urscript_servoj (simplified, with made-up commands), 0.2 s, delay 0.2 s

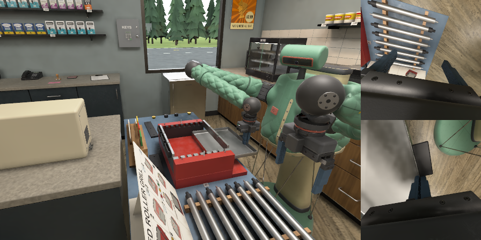R joints 109 17 -99 132 -80 76 22, 437 99 76, 2 0 -100, -100 0 -2, 3. L joints 143 77 -123 104 106 -106 27, 632 584 284, 0 0 -100, 0 100 0, 110. Torso joints 491. Base. Camera 1038 898 613, -26 -88 -40, -96 28 0
right: servoj([1.8948, 0.3049, -1.7283, 2.3074, -1.4043, 1.3324, 0.3899])
right: rq_move(249)
left: servoj([2.5040, 1.3368, -2.1494, 1.8238, 1.8413, -1.8417, 0.4641])
left: rq_move(0)
set_torso([0.491])
set_base([0.000, 0.000, 0.0000])

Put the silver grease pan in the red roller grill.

right: servoj([1.8823, 0.3358, -1.7489, 2.2066, -1.4187, 1.3565, 0.2651])
right: rq_move(255)
left: servoj([2.5039, 1.3381, -2.1497, 1.8249, 1.8406, -1.8412, 0.4641])
set_base([0.000, 0.000, 0.0001])
